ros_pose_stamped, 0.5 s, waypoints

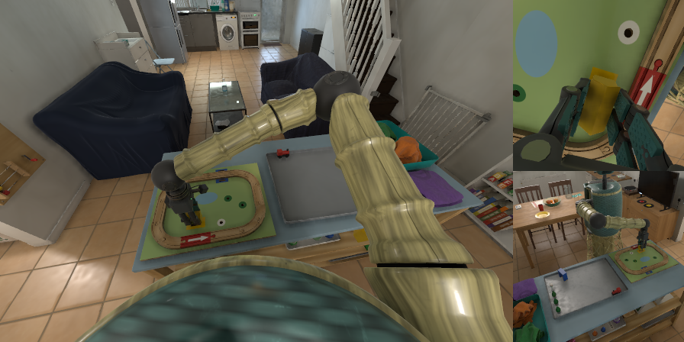R 419 275 76, 1 1 -100, -96 -27 -1, 34. Base. Camera 129 7 661, 68 6 -74, 9 -100 0
pose: {position: {x: 0.4195, y: 0.2750, z: 0.0763}, orientation: {x: -0.798, y: 0.602, z: -0.001, w: 0.007}}
gripper: {position: 0.0341}
base: {forward: 0.0000, left: 0.0000, turn_left: 0.000}

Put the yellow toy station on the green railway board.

pose: {position: {x: 0.4182, y: 0.2749, z: 0.0551}, orientation: {x: -0.796, y: 0.606, z: -0.001, w: 0.007}}
gripper: {position: 0.0000}
base: {forward: 0.0001, left: 0.0000, turn_left: 0.000}
